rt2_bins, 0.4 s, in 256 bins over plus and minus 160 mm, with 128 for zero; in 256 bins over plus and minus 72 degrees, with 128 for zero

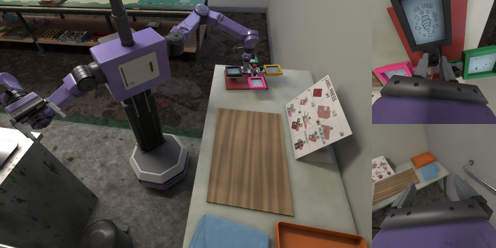R 400 -414 495, 87 34 -36, 37 -93 3, 94. L 189 705 112, 0 1 -100, -54 84 0, 31. Base. Camera 993 -256 986, -55 31 -77, 55 83 -5

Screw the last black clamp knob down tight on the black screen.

0 128 128 128 128 128 128 0 128 128 128 128 128 129 202 128 128 128
